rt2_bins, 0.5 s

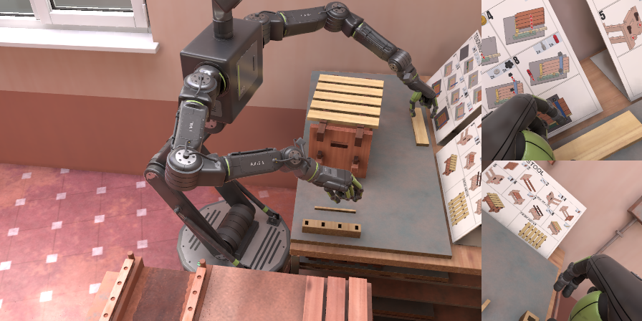R 518 -260 940, 33 10 -94, 90 27 34, 35, tips 15 22 124, 24 72 125, 7 72 125, -10 40 66, -22 39 59. L 649 353 861, 6 -20 -98, -96 -28 0, 30, tips 15 -19 124, 21 -84 126, 7 -45 63, -10 -43 56, -21 -42 51. Base. Camera 701 -1300 1972, -34 68 -65, 91 41 -4

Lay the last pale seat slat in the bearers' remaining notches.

0 128 128 128 128 128 128 162 128 128 128 128 128 128 128 128 128 128 128 128 128 128 128 127 128 111 128 128 128 154 128 135 128 123 129 128 128 129 136 128 130 134 128 129 133 128 128 128
